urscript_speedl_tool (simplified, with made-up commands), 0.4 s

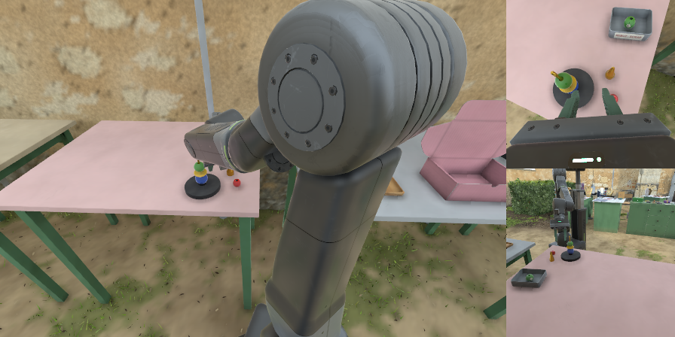R -111 406 569, -24 82 52, 91 0 41, 43. Base. Camera 510, 0 59 81, 100 0 0

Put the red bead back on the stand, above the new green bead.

speedl(in_tool([-0.066, 0.123, 0.066, -0.13, -0.06, 0.20]), a=5)
rq_move(155)
set_base([0.000, 0.000, 0.000])
